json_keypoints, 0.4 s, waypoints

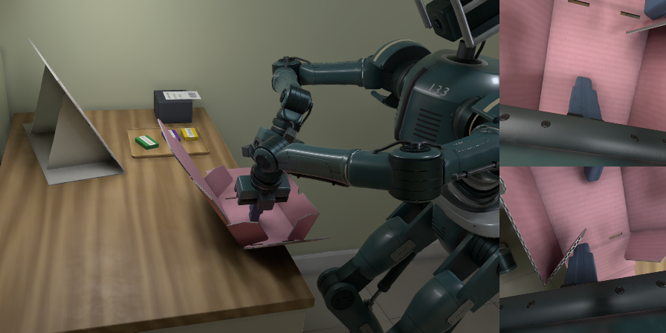R 447 -81 851, 34 17 -92, 94 -2 34, 0. L 501 22 817, 1 -39 -92, -100 0 -1, 0. Base. Camera 838 1043 1464, -27 -86 -44, -96 26 7
{"right": {"points": [406.2, -102.2, 961.4, 437.6, -81.2, 847.1, 456.4, -81.6, 853.9]}, "left": {"points": [499.4, 68.4, 928.0, 490.7, 21.6, 817.4, 510.7, 21.7, 817.6]}, "base": [0.0, 0.0, 0.000]}

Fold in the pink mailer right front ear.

{"right": {"points": [387.0, -164.8, 955.5, 420.7, -144.0, 841.8, 439.1, -142.0, 849.4]}, "left": {"points": [499.9, 68.1, 911.6, 490.2, 22.7, 800.5, 510.2, 22.7, 800.5]}, "base": [0.0, -0.2, 0.000]}
